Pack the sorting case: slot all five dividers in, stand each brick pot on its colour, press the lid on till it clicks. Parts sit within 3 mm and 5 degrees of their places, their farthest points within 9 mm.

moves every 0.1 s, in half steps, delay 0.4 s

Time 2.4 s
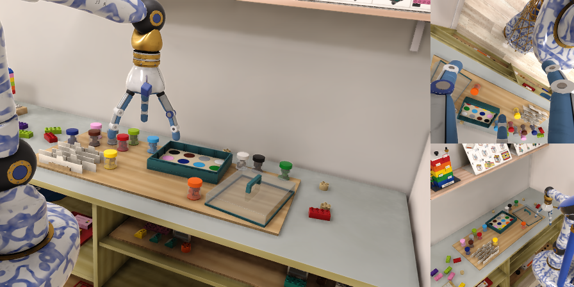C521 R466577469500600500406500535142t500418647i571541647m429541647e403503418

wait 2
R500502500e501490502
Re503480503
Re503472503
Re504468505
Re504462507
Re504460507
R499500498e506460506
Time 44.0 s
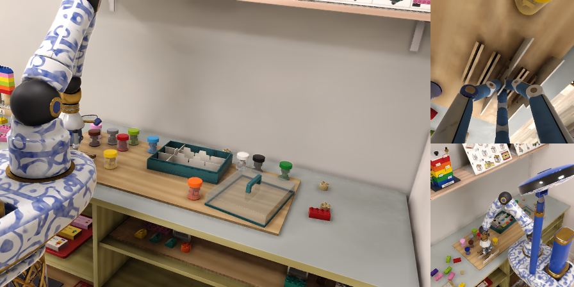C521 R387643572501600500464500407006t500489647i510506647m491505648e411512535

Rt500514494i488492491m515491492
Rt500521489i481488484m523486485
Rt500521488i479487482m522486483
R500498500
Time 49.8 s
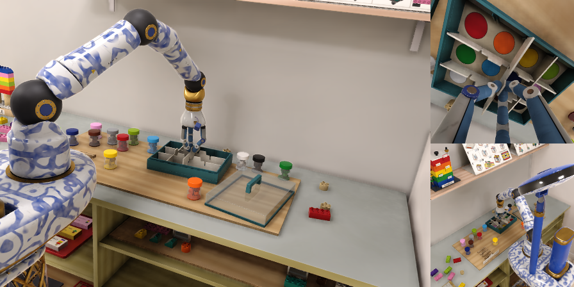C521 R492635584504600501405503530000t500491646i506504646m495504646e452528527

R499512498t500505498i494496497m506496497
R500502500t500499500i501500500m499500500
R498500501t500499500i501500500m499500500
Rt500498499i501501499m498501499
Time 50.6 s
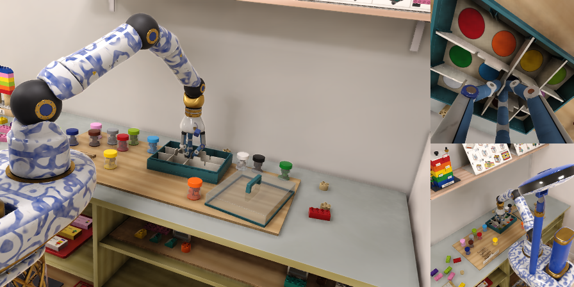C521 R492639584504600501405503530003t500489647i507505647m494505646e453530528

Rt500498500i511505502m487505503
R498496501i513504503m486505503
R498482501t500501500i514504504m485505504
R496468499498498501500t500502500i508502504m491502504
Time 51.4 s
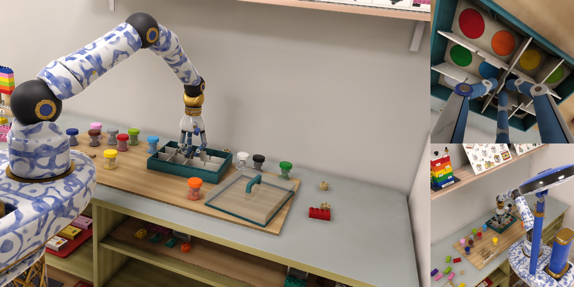C521 R491636584503600501405503530024t500482647i518510646m482510646e452528527

R391498475498456501500t500499501i501501501m499501501
R388498474499458503500t500492504i508505505m492505505
R390500473499458503500
R390500473499456503500
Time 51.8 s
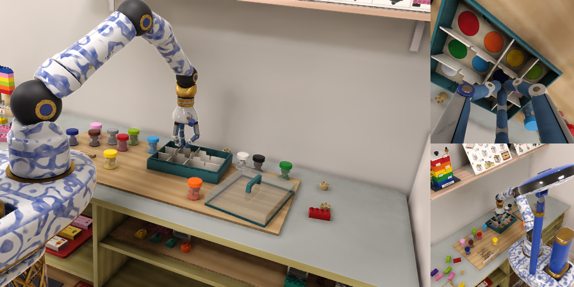C521 R479630581503600501401503514000t500492642i506503641m494503641e445517523

R390498473499456503500
R390498473498456501500
R390500473498458501500
R390500473499458503500
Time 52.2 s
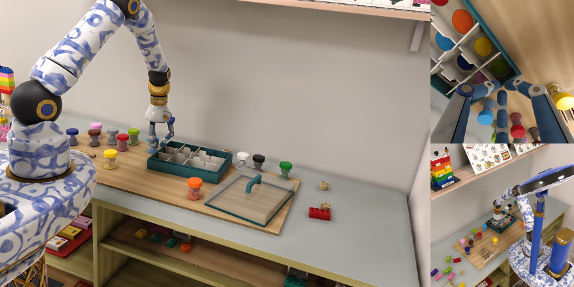C521 R456630575503600501402503483015t500485646i513508646m487507646e437509519

R391498475499456503500
R391500475499456503500
R390500473499458503500
R390500473499458503500
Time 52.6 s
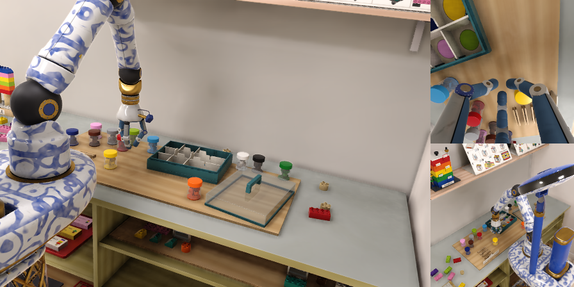C521 R433630570502600501412503453017t500484646i514508646m486508646e428503518

R392498473498456501500e454492507
R393500474498456501500e453496509
R400506476499460503500e458502514
R411512479499466503500
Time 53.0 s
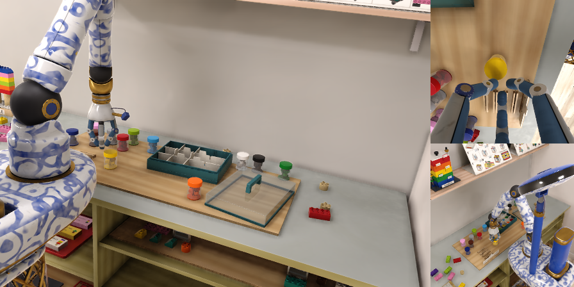C521 R409630565501600501431502428017t500484646i514508646m486508646e419501518

R441522486499476503500
R468530492499488503500
R491522497
hold
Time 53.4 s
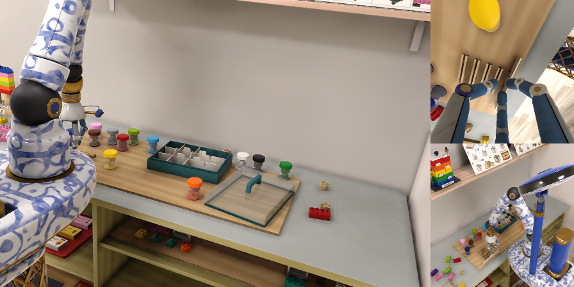C521 R387630559501600501456501410017t500484646i514508646m486508646e409500521

R502500499500500500500
hold
R500502500
R499514498
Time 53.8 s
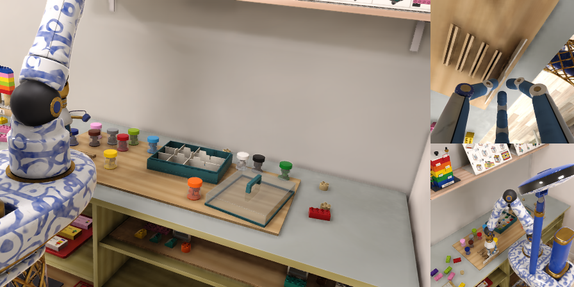C521 R381635558500600500463500407017t500484646i514508646m486508646e407503525

R499528496499500498500
R499534496
R499532498
R499520498
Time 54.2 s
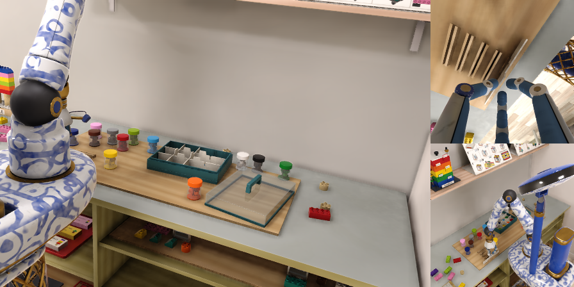C521 R381636558500600500464500407017t500484646i514508646m486508646e407503525

R500506500
hold
Rt500502500i499499500m502499500
Rt500504500i497498500m504498500
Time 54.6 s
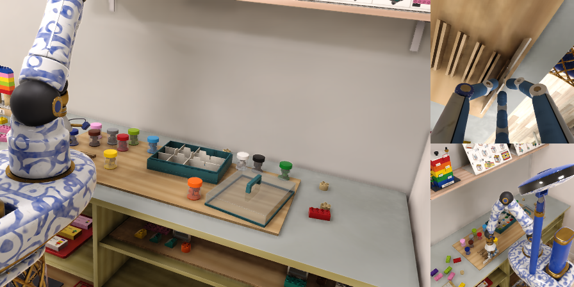C521 R381643557501600500464500407017t500484646i514508646m486508646e404507530

Rt500504500
Rt500504500i496498500m504498500
Rt500504500i496498500m504498500
Rt500504500m504498500
Rt500499500i496498500m504497500
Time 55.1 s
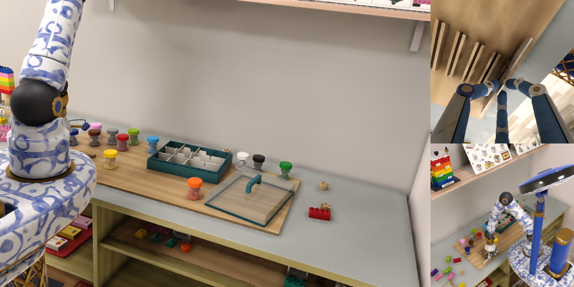C521 R381643557501600500464500407011t500487646i512507646m488507646e404507530

Rt500499500i496497500m499500500
Ri496497500
Ri496497500
Rt500508497i492495495m510494495
